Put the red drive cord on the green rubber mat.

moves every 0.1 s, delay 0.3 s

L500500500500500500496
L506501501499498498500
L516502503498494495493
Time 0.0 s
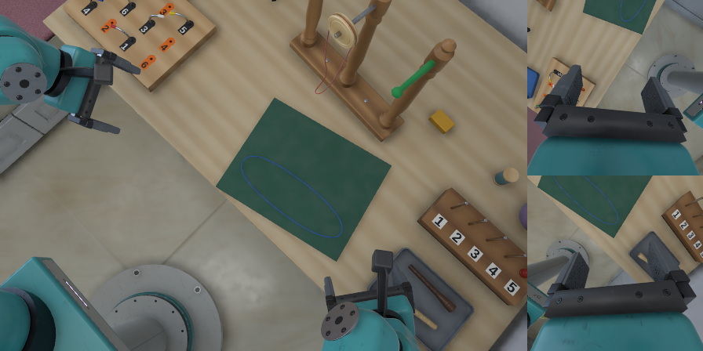C577 R536674247501584554598488518094 L439669322557582499466522409094

L527502506498491493500
L535503507497488491494
L539504508496486490500
L540504508496485490493
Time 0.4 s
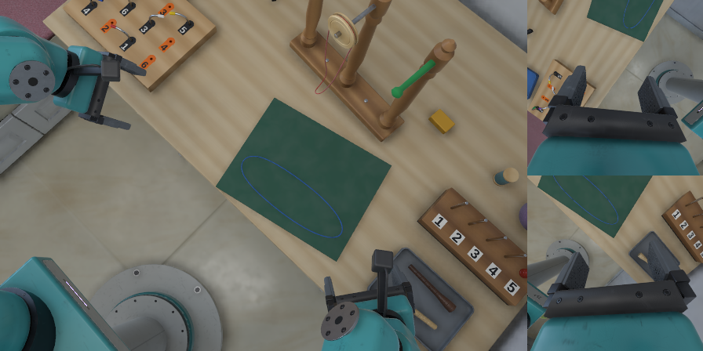C577 R536674247501584553598487518094 L446670323561579502475522406083

L541504508497485490500
L541505509497485490493
L540505509497484491500
L540504509497484491493
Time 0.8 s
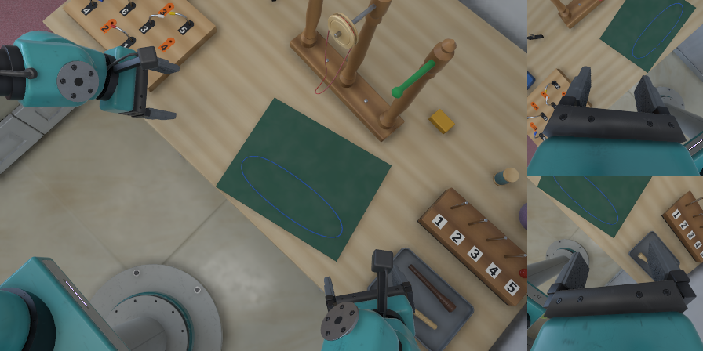C577 R536674247501584553598487518094 L463672327571569512499518402069

L541503509497484491500
L541504509498483492493
L538503509498483493500
L538504509498483493494
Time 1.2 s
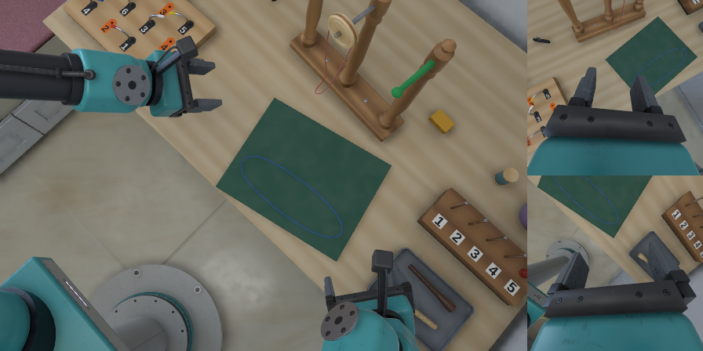C577 R537674247501584553598487518094 L481674331575561527524512404055

L538504510498483492500
L537504509498484493496
L535503512498486494500
L536502516499490496500
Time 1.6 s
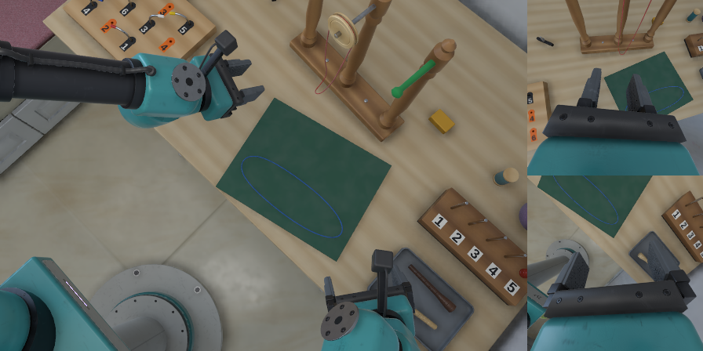C577 R537674247501584553598487518094 L498676335572554544549505413042

L531501519500495498500
L527500519
L518499514500500499500
L508499507500500499497
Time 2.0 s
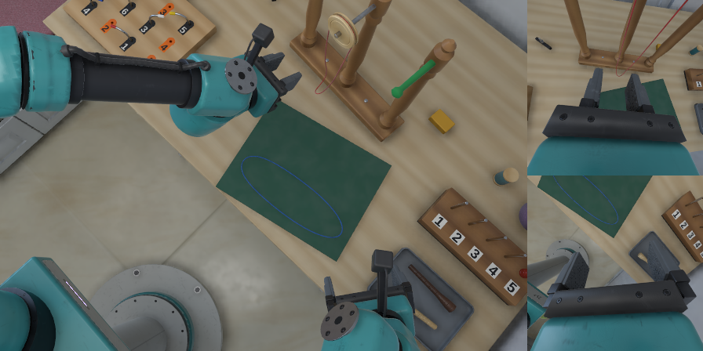C577 R537674247501584553598487518094 L513677341567551554563500422038

hold
hold
hold
hold
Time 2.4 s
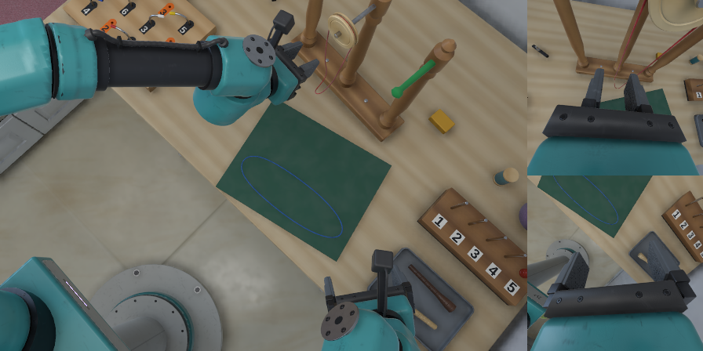C577 R536674247501584554598487518094 L517677345568550554563500422035

L507500504
L515501508
L519501511
L518500511500501500497
L517500510
